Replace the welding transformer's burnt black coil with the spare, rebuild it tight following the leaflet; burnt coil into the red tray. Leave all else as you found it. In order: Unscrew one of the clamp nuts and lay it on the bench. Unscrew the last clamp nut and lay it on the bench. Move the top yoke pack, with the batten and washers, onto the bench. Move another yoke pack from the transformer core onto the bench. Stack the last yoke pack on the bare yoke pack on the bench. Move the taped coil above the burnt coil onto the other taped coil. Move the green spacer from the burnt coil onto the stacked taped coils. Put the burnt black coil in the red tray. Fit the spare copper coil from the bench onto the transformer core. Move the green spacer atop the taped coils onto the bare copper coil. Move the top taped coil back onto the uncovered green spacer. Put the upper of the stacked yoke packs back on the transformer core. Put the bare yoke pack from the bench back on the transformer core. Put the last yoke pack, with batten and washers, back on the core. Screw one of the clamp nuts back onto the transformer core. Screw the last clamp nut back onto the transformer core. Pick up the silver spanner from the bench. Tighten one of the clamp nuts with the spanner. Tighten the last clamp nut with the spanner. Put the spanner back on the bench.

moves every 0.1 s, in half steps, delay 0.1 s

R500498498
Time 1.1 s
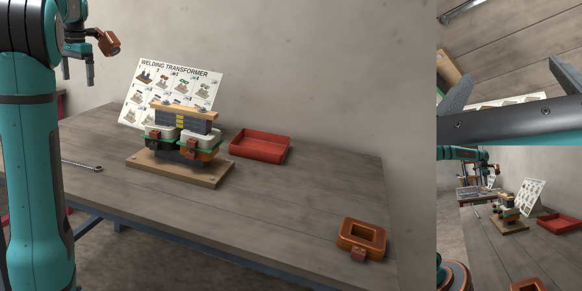C523 R386578529500600500414500551110

R509496495500508500500
R524496490500518500500
R552492481500538500500
R580490474500560500460
R603488468500578500460
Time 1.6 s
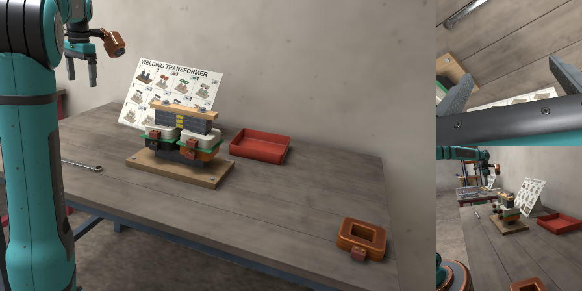C523 R393577527500600500426500567090

R618488464500590500460
R625488461500596498462
R627488462500598498500
R627486462500598498500
R627488462500598498500
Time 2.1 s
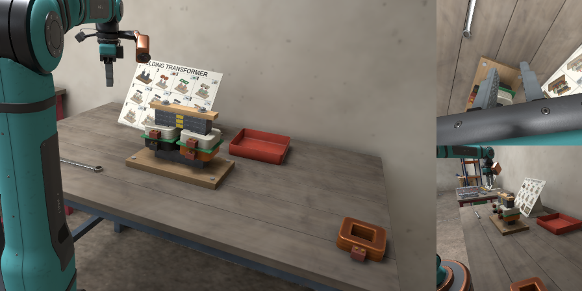C523 R420575519499600500490500599032

R627488460498598498500
R627488460498598498500
R623488461498594498500
R614488463500588498500
R594490472500572498500
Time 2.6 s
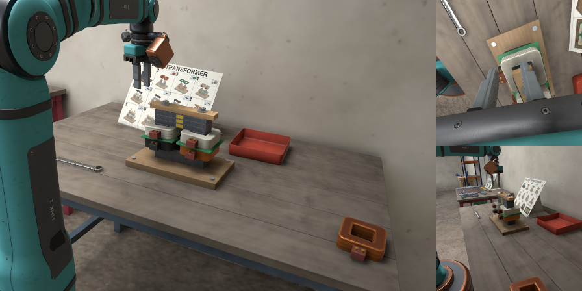C523 R448573511500600500560500580032

R569492480500552500500
R541494487498530500500
hold
hold
R498498498500500498500
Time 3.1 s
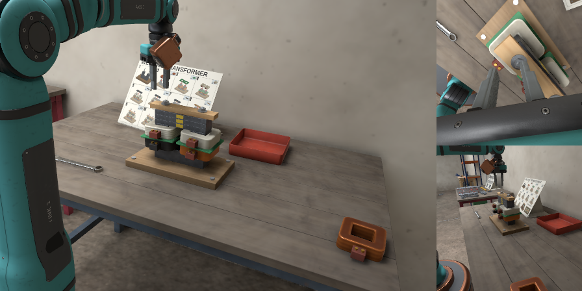C523 R457572508500600500578500563032

hold
hold
R504506499
R509518497
R517534497500502500500
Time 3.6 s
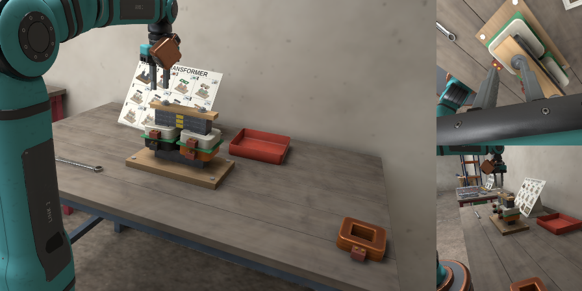C523 R458573508500600500578500563032

R521546498
R523548498
R519542497
R513524496
R505510497
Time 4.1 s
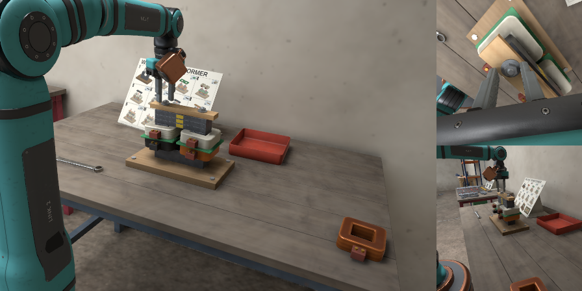C523 R462582508500600500578500562032

hold
R500498498500502500468
R500498498
hold
hold
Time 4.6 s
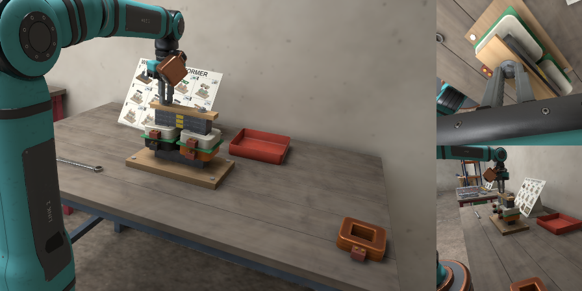C523 R462583508500600500579500562016

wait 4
R499498496
R499496496
hold
hold
R499496496500454500500
R499496496500408500500
R499496496500374500500
R499496496500368500500
R499496494500368500500
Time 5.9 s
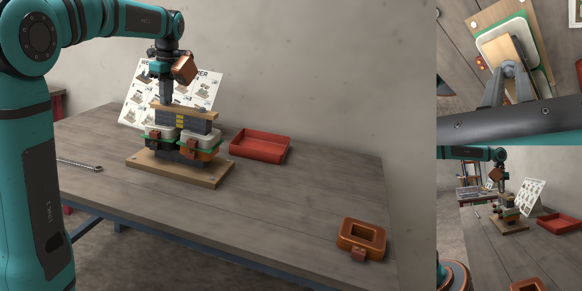C523 R462583508500600500546500589016

R499496494500368500500
R499496494500368500500
R499496494500368500500
R497496493500368500500
R499496494500368500500
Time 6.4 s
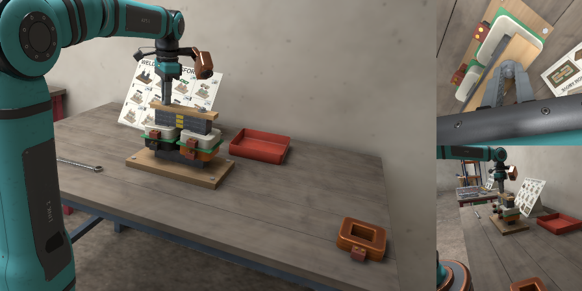C523 R462583508500600500448500585016

R499496492500368500500
R499496492498368502500
R499496492498368500500
R499496492498368500500
R499496492498368500500
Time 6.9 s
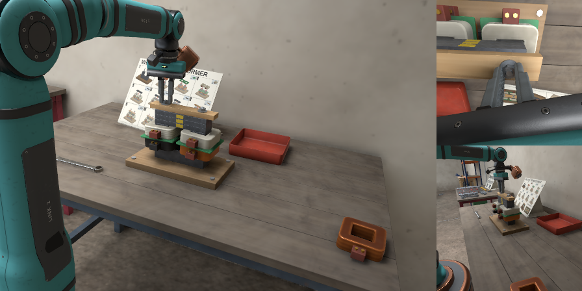C523 R462583508500600501401500490016

R499496492498368502500
R501496492498368502500
R501496492498368500500
R501496492498368500500
R501496492498368500500
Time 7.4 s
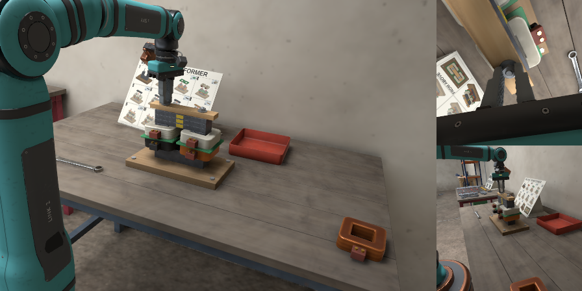C523 R462583508500600501457501410016

R501496492498368500500
R501496492498368500500
R501496494498368500500
R501496494498368498500
R501496494498372498500
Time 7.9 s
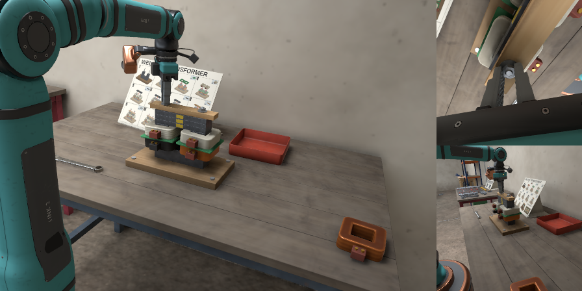C523 R462583508500600501554501416016

R501496494498406498500
R501496494498450500500
R501496494498484500500
hold
hold
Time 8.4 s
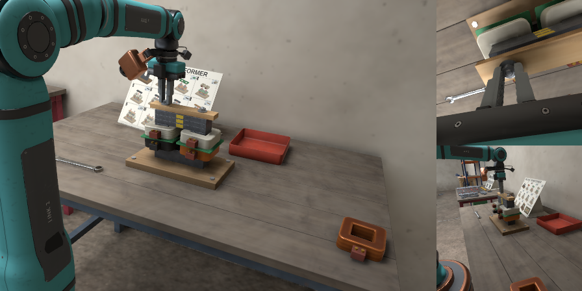C523 R462583508500600501589501454016

R500498498500500500500
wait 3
R500498498500500500510
R501496496500500500508
R501496496498500500500
hold
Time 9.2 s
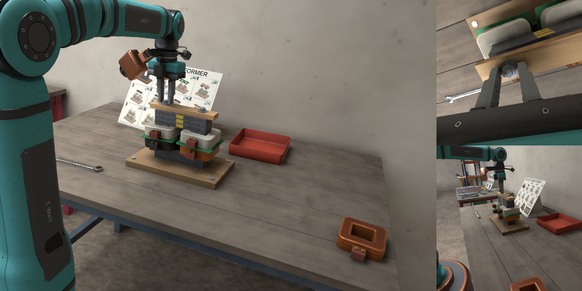C523 R462583508500600501589500455024

R501498496498508500500
R500498498500546500500
R498498498500590500500
R498498498500622500500
R498498498500632500500
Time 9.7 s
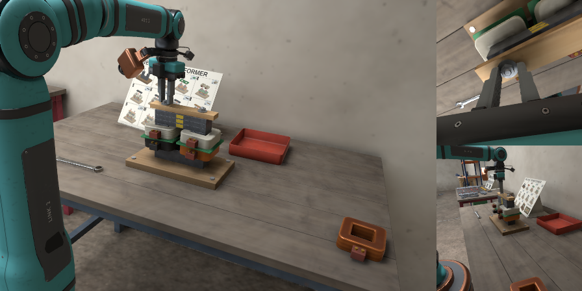C523 R462583508500600500576500435024

R500498498500634500500
R500498498502634498500
R500498498502632498500
R499498496502632500500
R498496498500632500500
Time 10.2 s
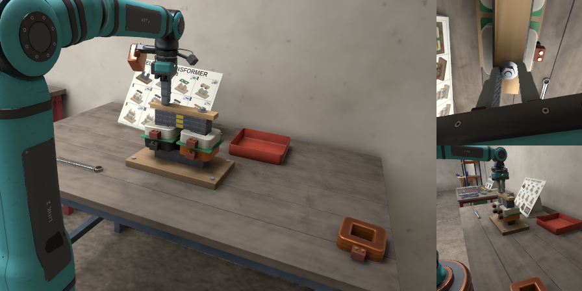C523 R462583508500600500482500402024

R500498498500634500500
R500498498500634500500
R500498498502634500500
R498496498500632498500
R498496498500632498500
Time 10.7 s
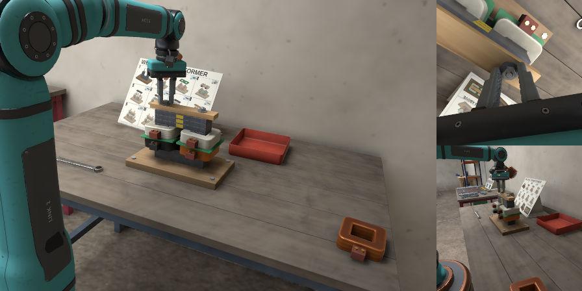C523 R462583508499600500406499465024

R500498498500632498500
R500498498500632500500
R500498498500632500500
R498498498500632500500
R498498498500634498500
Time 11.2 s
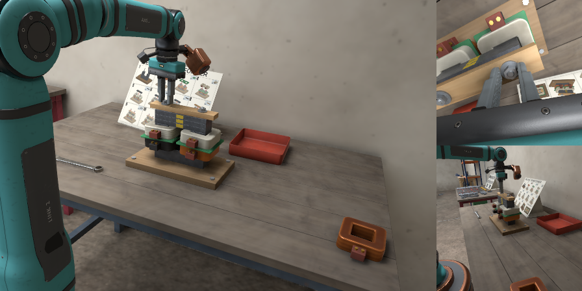C523 R462583508499600500422499563024

R500498498500634500500
R500498498500634500500
R500498498500632500500
R498498498498632500500
R498496498498632500500
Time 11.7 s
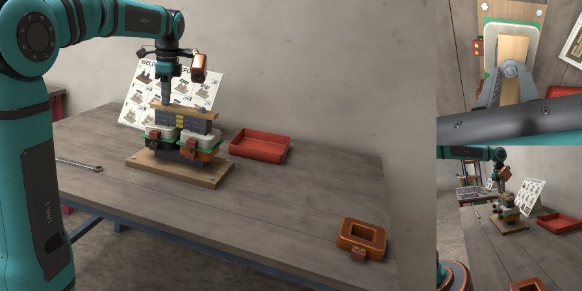C523 R462583508500600501515499599024

R500498498500630502500
R500498498500596500500
R500498498500550500488
R500498498500514500500
hold
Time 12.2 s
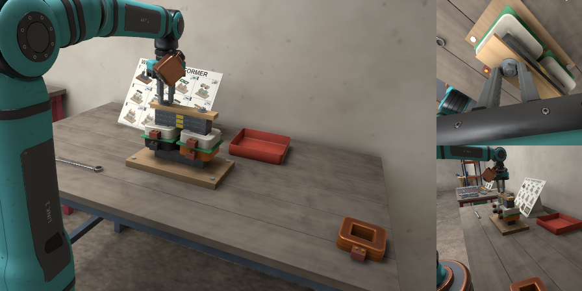C523 R462583508501600500584499554017

R498498498
R498498498500496500500
R498498498500462500500
R498498498500416500500
R498498498500380500500
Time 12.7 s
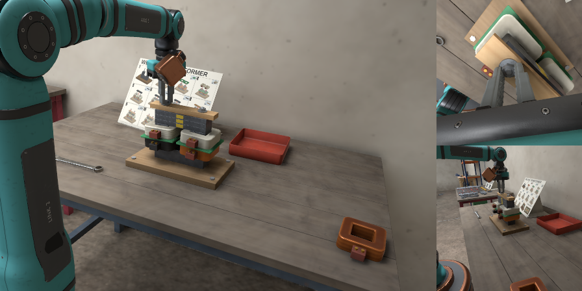C523 R462583508500600501571499570017

R496496497500368500500
R497496495500366500500
R497498495500366500500
R497498495500364500500
R497498493498364500500
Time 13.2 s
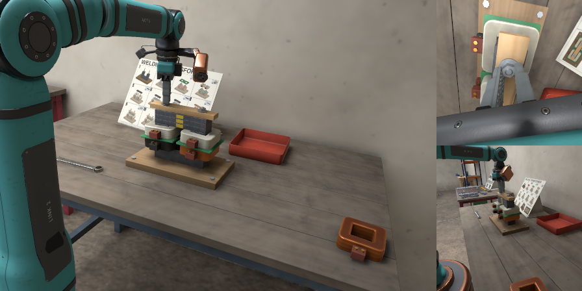C523 R463583508500600501487499599017

R495498493498364500500
R495498493498366500500
R497498491500366502500
R499496494500366502500
R499498494500364502500
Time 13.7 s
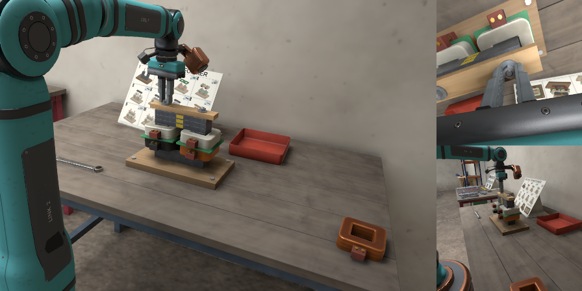C523 R462583508500600501404500530017

R499496494498364500500
R499496494498366500500
R499496494498366500500
R499498494500366502500
R499498494498364502500
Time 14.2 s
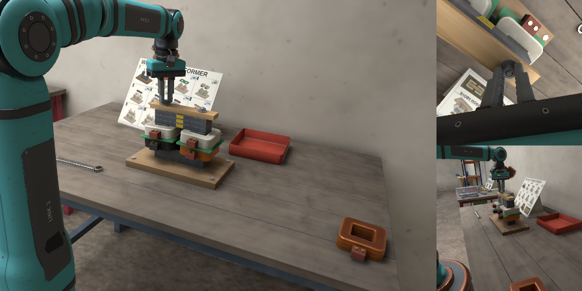C523 R462583508501600500419501441017

R499498494498364502500
R499496494498364500500
R499498494498366502500
R499498494498366500500
R499498494498366500500
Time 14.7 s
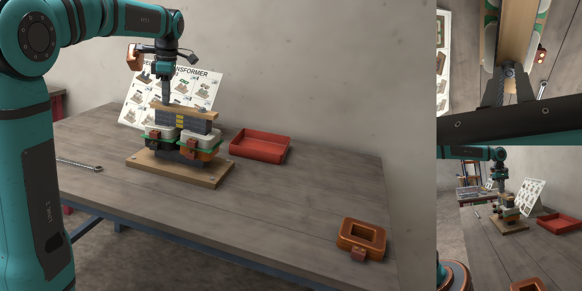C523 R462583508500600501510501401017

R499498494498366500500
R499498494496366499500
R499498494496394499500
R499498494496438499500
hold
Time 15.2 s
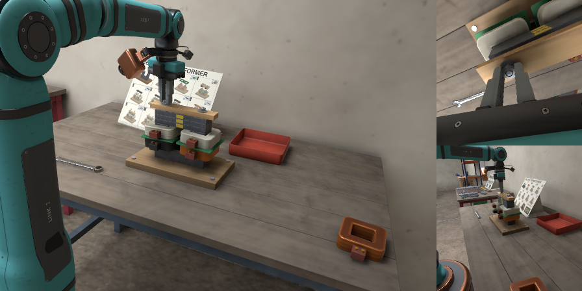C523 R462582508500600501588500453017

hold
hold
R500498498500500500500
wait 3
R501498496500500500510
R501498494500500500507
hold
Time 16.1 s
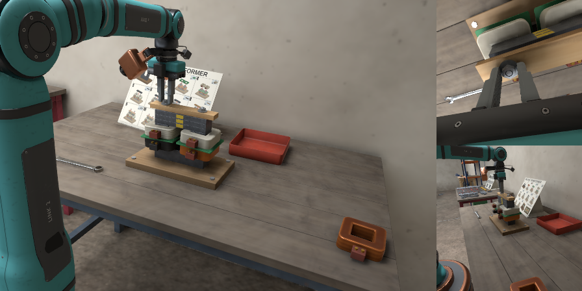C523 R462582508500600500589500454027

R499496496500506500500
R498496498500544500500
R498498498500588500500
R500498498500622500500
R500498498500632500500
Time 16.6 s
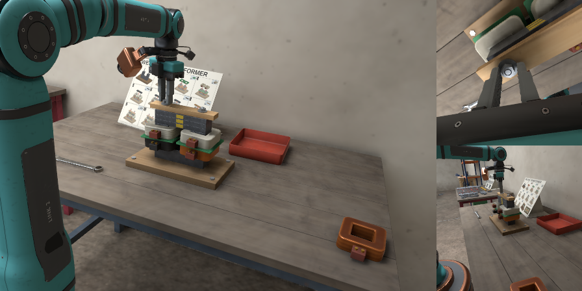C523 R462582508501600500561499421024

R500498498500634500500
R498498498502634500500
R498498498502634500500
R499498496502632500500
R501498496500632500500
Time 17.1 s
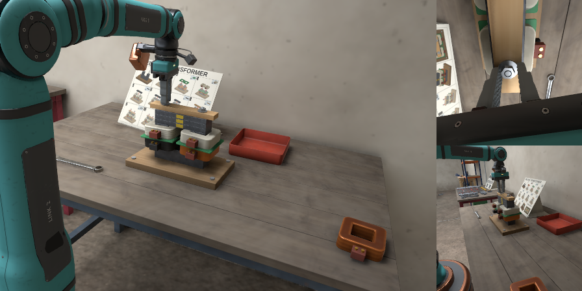C523 R462582508500600499462500407024

R500498498500632500500
R500498498500634500500
R500498498502634498500
R500498498502632498500
R498496498500632498500
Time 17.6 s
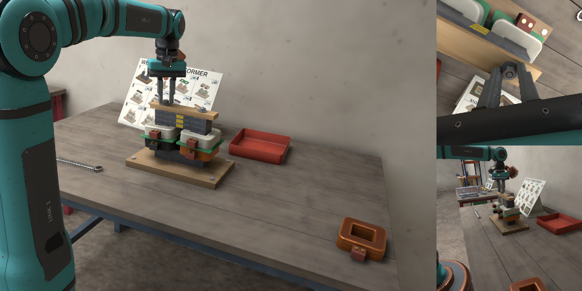C523 R462583508500600500401500485024

R498496498500632500500
R498498498500634500500
R500498498500632500500
R500498498500632500500
R500498498500632500500
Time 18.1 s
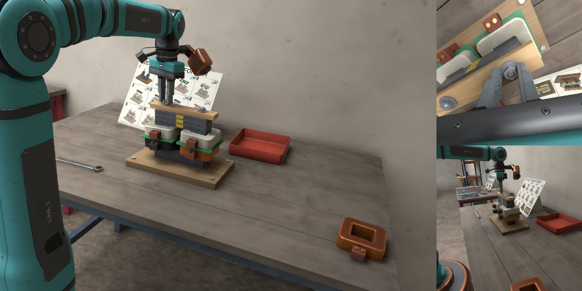C523 R462582508499600500437499578024

R500498498500634500500
R500498498498634500500
R500498498498634500500
R500498498498632500500
R498496498500632500500
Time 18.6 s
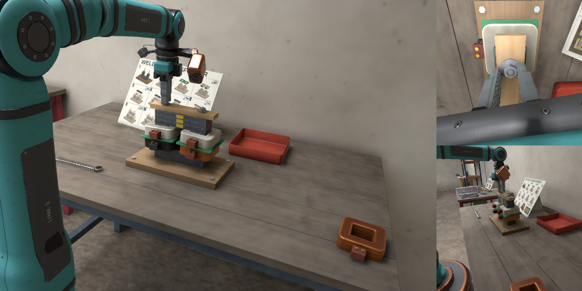C523 R462583508500600501525500597024

R500496498500630500500
R500498498500596500500
R500498498498550500489
hold
R498498498500502500500
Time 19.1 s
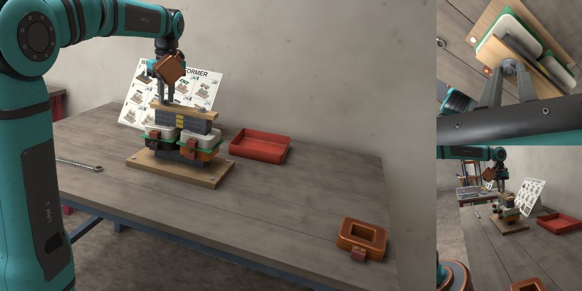C523 R462582508501600500584499554019

hold
R498498498500496502500
R498498498500460502494
R498498498500416500500
R498498498500382500500
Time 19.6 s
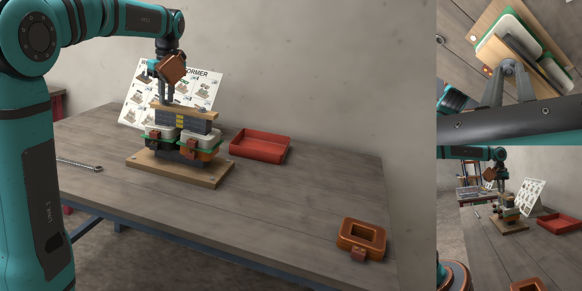C523 R462582508500600500571500570019

R496498497500368500500
R497498495500366500500
R497498495500366500500
R497498493500366500500
R499498494500366500500
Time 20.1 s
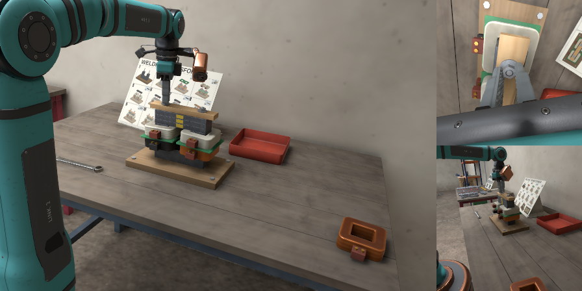C523 R462582508500600500477500597017

R501498494500366500500
R501498494500366500500
R501498494500366500500
R501498494500366500500
R501498494500366500500
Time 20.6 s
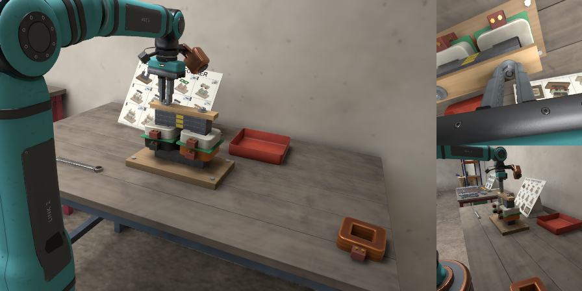C523 R462582508500600500408500539017

R501498494500364500500
R501498494500364500500
R499498494500366500500
R499498494498366500500
R499498494498366500500
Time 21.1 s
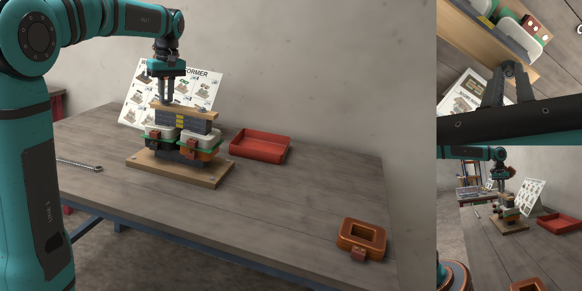C523 R462582508500600501420501440017

R499498494498366502500
R499498494498366502500
R499498494498366502500
R499498494498366500500
R499498494498366500500
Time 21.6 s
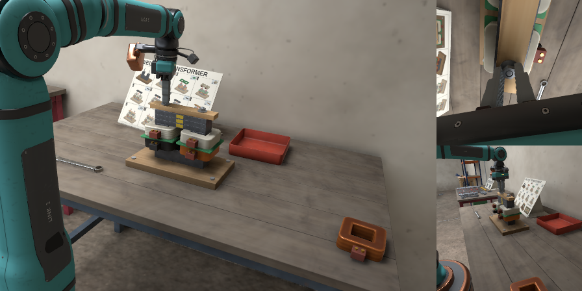C523 R462582508500600501510501401017

R499498494498366500500
R499498494496366499500
R499498492496394499500
R499498492496438499500
hold
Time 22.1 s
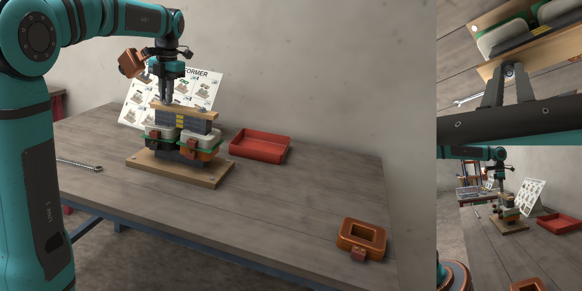C523 R462582508500600501588500453017

hold
hold
R500498498500500500500
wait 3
R501498496500500500510
R501498494500500500507
hold
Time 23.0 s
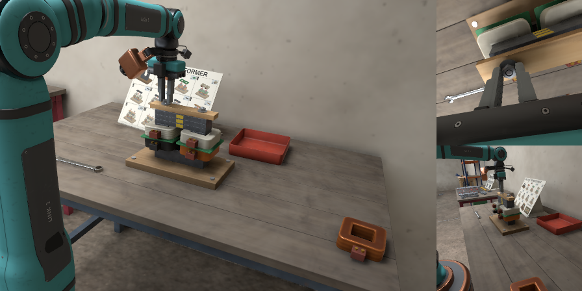C523 R462582508500600500589500455027

R499498496500508500500
R498498498500546500500
R500496498500590500500
R500496498500622500500
R500498498500632500500
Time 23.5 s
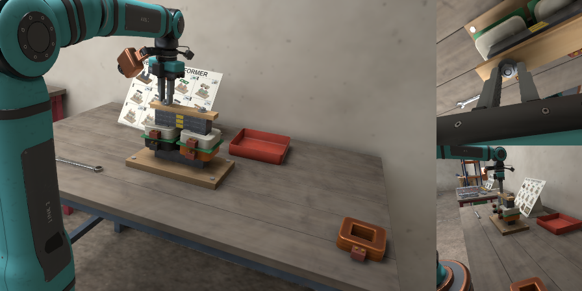C523 R462582508500600500576500435024

R498498498500634500500
R500498498500634500500
R500498498502632500500
R500498498502632500500
R498498498502632500500
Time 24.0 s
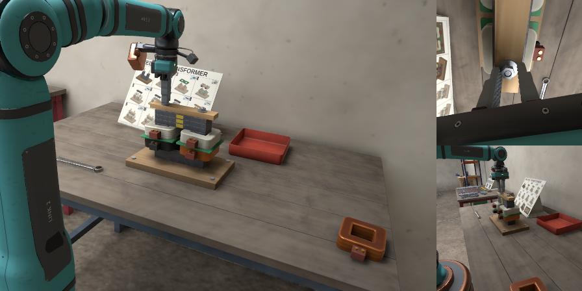C523 R462582508500600499472499404024

R498498498500632500500
R498498498500632500500
R500498498500634500500
R500496498500634498500
R500498498500634498500
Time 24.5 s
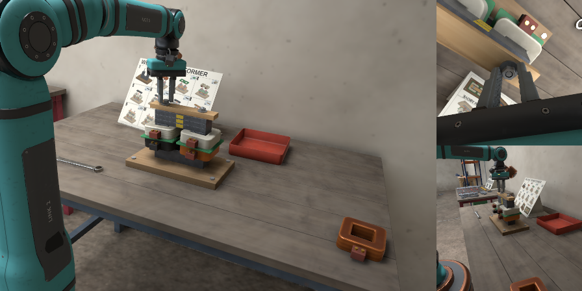C523 R462582508499600500403499475024

R498498498500632498500
R498498498500632500500
R500496498500632500500
R500498498500632500500
R500498498500632498500
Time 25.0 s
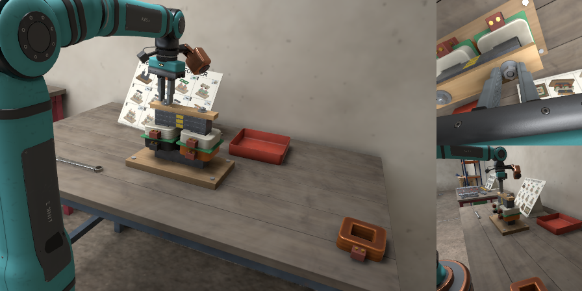C523 R462582508499600500422499563024

R498498498500634498500
R500496498498634500500
R500498498500634500500
R500498498500632500500
R498498498500632500500
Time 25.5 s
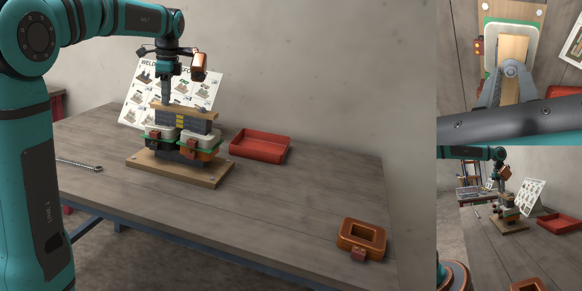C523 R462582508500600500515500599024

R498496498500630502500
R500498498500596502500
R500498498500550500489
R500498498498514500500
hold
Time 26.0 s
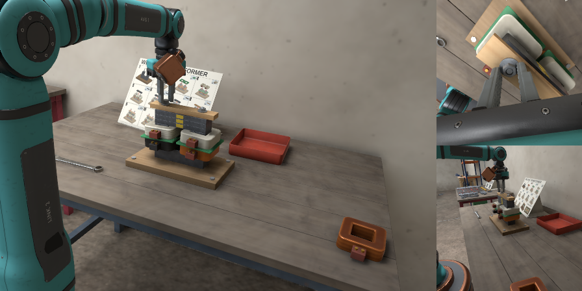C523 R462582508500600501584499555024

hold
R498498498500496500500
R498498498500462500500
R498498498500416500500
R498498498500380502500
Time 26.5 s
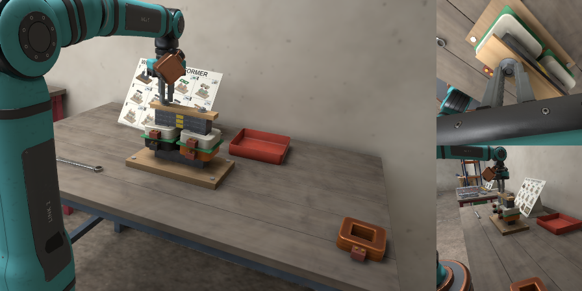C523 R462582508501600500577500564017

R499498496500368500500
R497498495500366500500
R497498495500366500500
R497498495500366502500
R497498493500366502500
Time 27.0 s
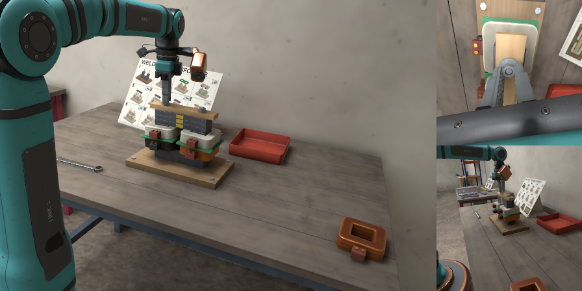C523 R463582508501600500497500600017

R497498493500366502500
R497498491500366500500
R497498491500366500500
R499498492500366500500
R499498494498366500500
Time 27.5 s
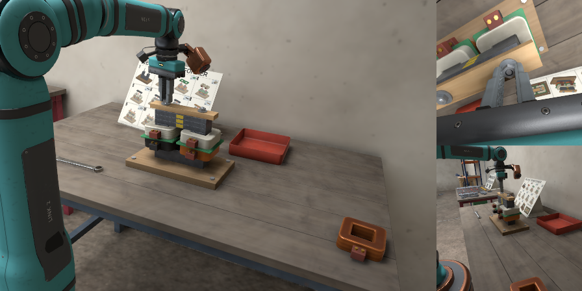C523 R462582508500600501408500539017

R499498494498364500500
R499498494498364502500
R499498494498366502500
R501498494498366502500
R501498494498366500500
